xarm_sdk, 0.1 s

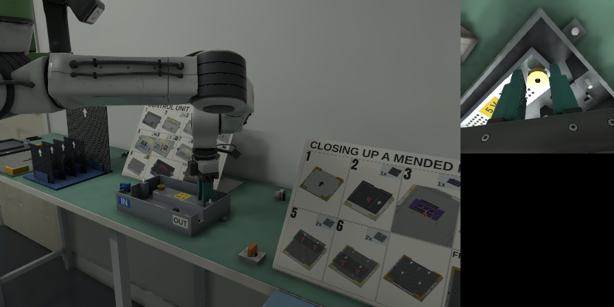R 768 134 47, -1 0 -100, -9 -100 0, 32. Base. Camera 409 -698 452, 45 85 -29, 89 -46 1
arm.set_servo_cartesian([767.6, 134.4, 47.4, 179.9, 0.3, -5.3])
arm.set_gripper_position(285)
base.move(0.0, 0.0, 0.0)

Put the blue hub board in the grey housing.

arm.set_servo_cartesian([767.7, 134.0, 56.3, 180.0, 0.3, -5.4])
arm.set_gripper_position(339)
base.move(0.1, -0.2, 0.0)
